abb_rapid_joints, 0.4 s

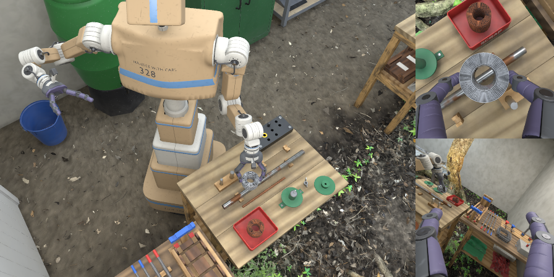R joints -19 48 54 130 -63 39 133, 306 -295 447, 48 87 -7, 80 -41 43, 126, tips 0 -74 146, 0 74 147. L joints 0 -5 23 126 9 -98 70, 360 403 151, 43 10 -90, 23 -97 1, 65, tips 0 40 146, 0 -41 146. Torso joints 616. Base. Camera 999 346 1500, -51 -10 -85, -17 99 -1
T_ROB_R: MoveAbsJ [-19.5,47.8,54.4,130.1,-62.8,39.3,132.5], vmax, fine, tool0;
T_ROB_R: g_MoveTo 126.1;
T_ROB_R: Set_thumb [0.0,-74.4,146.1];
T_ROB_R: Set_index [0.0,73.6,146.7];
T_ROB_L: MoveAbsJ [0.1,-4.5,23.4,125.8,8.7,-98.1,70.5], vmax, fine, tool0;
T_ROB_L: g_MoveTo 64.6;
T_ROB_L: Set_thumb [0.0,40.1,145.8];
T_ROB_L: Set_index [0.0,-41.2,146.4];
Set_torso [615.5];
Set_base [0.0,0.0,0.0];

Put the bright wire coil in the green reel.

T_ROB_L: MoveAbsJ [5.6,3.3,32.5,116.3,13.3,-96.3,73.3], vmax, fine, tool0;
T_ROB_L: g_MoveTo 50.1;
T_ROB_L: Set_thumb [0.0,22.1,142.8];
T_ROB_L: Set_index [0.0,-14.9,141.3];
Set_base [0.0,-0.1,0.0];
